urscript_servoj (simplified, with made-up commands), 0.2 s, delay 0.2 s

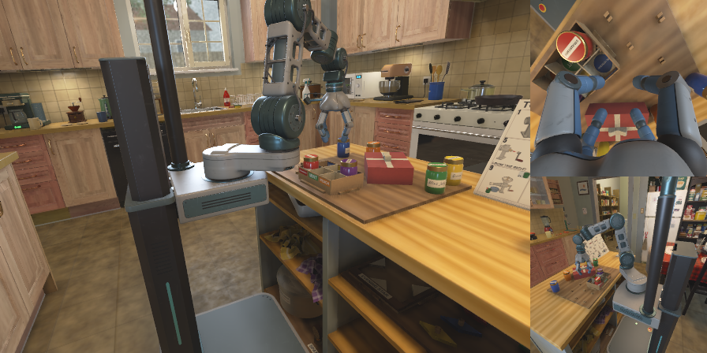R joints 39 -69 6 113 2 59 22, 488 57 156, 4 0 -100, 99 10 4, 69, tips 0 -44 157, 44 0 157, 0 44 158, -44 0 157. Torso joints 579. Base. Camera -132 -802 365, 34 88 -32, 92 -38 -6
servoj([0.6789, -1.1960, 0.1116, 1.9751, 0.0358, 1.0223, 0.3828])
rq_move(146)
set_thumb([0.000, -0.044, 0.157])
set_index([0.044, 0.000, 0.157])
set_middle([0.000, 0.044, 0.158])
set_ring([-0.044, 0.000, 0.157])
set_torso([0.579])
set_base([0.000, 0.000, 0.0000])

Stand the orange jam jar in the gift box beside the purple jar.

servoj([0.6107, -1.0281, 0.4130, 1.5990, 0.0532, 1.0545, 0.2346])
set_index([0.045, 0.000, 0.157])
set_middle([0.000, 0.044, 0.157])
set_torso([0.580])
set_base([0.000, 0.000, 0.0001])
